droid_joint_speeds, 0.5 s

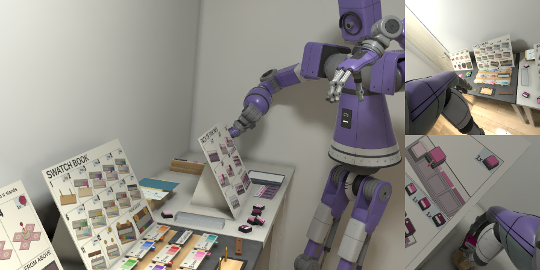R joints 13 74 -40 119 17 -61 88, 351 -364 91, 0 1 -100, 88 -47 0, 27, tips 16 27 124, 24 69 125, 6 69 124, -10 43 55. L joints 3 114 17 110 99 -58 29, 428 363 463, 0 0 -100, -100 0 0, 96, tips 15 12 123, 21 -106 124, 4 -106 125, -13 -107 122. Torso joints 533. Base. Camera 1490 1409 625, -49 -85 -21, -87 49 8

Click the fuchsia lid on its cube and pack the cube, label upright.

[-0.29, -0.37, -0.18, 0.45, -0.58, -0.83, 0.54, 0.88, 0.000, 0.000, 0.000, 0.000, 0.000, 0.000, 0.000, 0.000, 0.000, 0.000, 0.000, 0.000, 0.00, 0.00, 0.00, 0.00, 0.00, 0.00, 0.00, 0.00, 0.000, 0.000, 0.000, 0.000, 0.000, 0.000, 0.000, 0.000, 0.000, 0.000, 0.000, 0.000, 0.000, 0.000, 0.000, 0.000]
